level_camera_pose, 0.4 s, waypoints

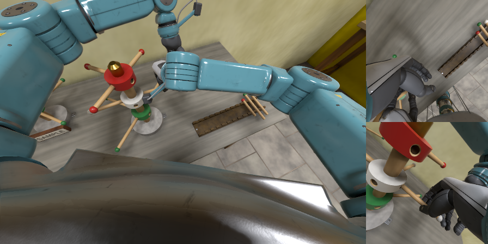R -74 357 314, -8 98 16, -40 -18 90, 8, tips 15 35 124, 20 58 125, 4 57 125. L 6 337 330, 33 50 -80, 16 -87 -47, 20, tips 15 -29 124, 21 -64 126, 6 -64 125. Base. Head 8 65. Camera 573, 0 91 42, 100 0 0
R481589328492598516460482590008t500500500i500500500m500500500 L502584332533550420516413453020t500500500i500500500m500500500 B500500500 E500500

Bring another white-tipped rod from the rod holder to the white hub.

R480589328492598516460482590000t501510497i500494498m500496499 L499584332533550420517413453020m498500500
